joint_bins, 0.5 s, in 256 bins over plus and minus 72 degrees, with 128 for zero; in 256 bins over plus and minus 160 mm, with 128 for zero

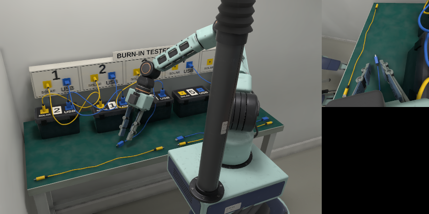R joints 33 66 55 103 -29 45 -90, 443 191 51, -26 46 -85, 88 48 0, 33. Torso joints 340. Camera -530 473 795, 78 -35 -52, -39 -92 4

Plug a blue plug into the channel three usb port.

130 129 128 128 130 126 129 50 128
